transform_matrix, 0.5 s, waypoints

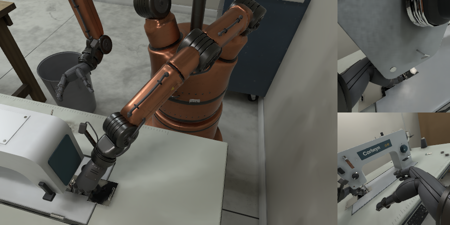R 439 -311 111, 80 50 -33, 53 -85 0, 81, tips 13 -10 103, 18 89 104, 3 90 105, -11 90 102. L 678 -199 7, 0 -50 -87, -100 1 0, 7, tips 13 -25 105, 13 -53 106, 5 -37 57, -8 -35 51. Camera 882 100 626, -64 -15 -75, -25 97 2
right matrix: 0.279 0.528 0.802 0.439 0.171 -0.849 0.499 -0.311 0.945 -0.002 -0.328 0.111; gripper: 0.081; thumb: 0.013 -0.010 0.103; index: 0.018 0.089 0.104; middle: 0.003 0.090 0.105; ring: -0.011 0.090 0.102
left matrix: -0.005 -1.000 -0.002 0.678 -0.866 0.005 -0.501 -0.199 0.501 0.000 -0.866 0.007; gripper: 0.007; thumb: 0.013 -0.025 0.105; index: 0.013 -0.053 0.106; middle: 0.005 -0.037 0.057; ring: -0.008 -0.035 0.051

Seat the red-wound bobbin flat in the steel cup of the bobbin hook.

left matrix: -0.005 -1.000 -0.001 0.679 -0.865 0.005 -0.501 -0.199 0.501 -0.002 -0.865 0.006; gripper: 0.000; thumb: 0.014 -0.027 0.104; index: 0.013 -0.051 0.105
